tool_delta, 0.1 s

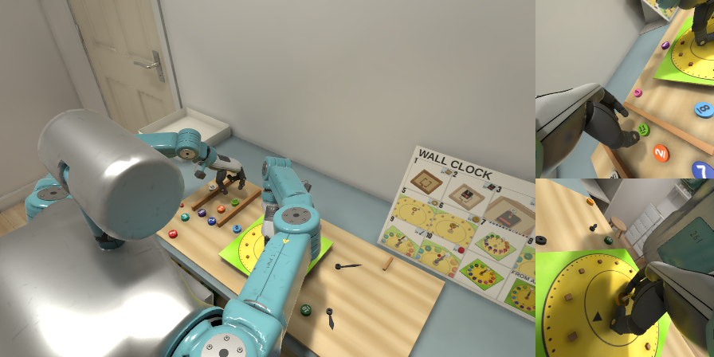R -11 761 638, 0 100 0, -25 0 -97, 17, tips 17 24 106, 17 69 108, 6 44 74. L -143 720 854, 0 100 0, -90 0 -43, 21, tips 15 -22 124, 15 -72 126, 6 -44 74. Base. Camera 801, -3 62 78, 100 4 0

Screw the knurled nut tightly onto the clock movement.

R500499501501500502493t501505500i501495500m500500500 L500500500500500500499t500501500i500499499m500500500 B500500500
